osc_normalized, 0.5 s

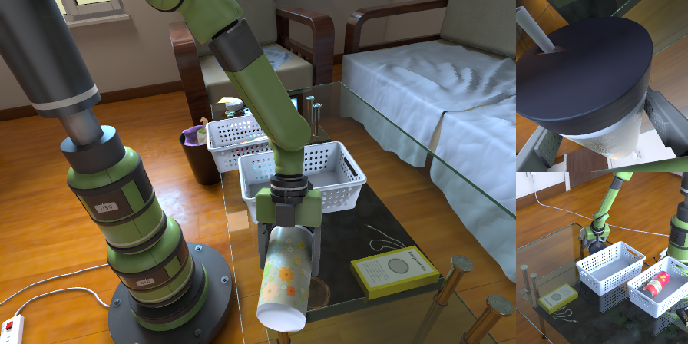R 452 47 31, 18 -39 -90, 93 36 3, 82. Camera 612 -209 477, -50 62 -60, 82 56 -10

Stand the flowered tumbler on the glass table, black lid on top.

[0.079, 0.065, 0.182, 0.216, -0.089, -0.154, -0.38]
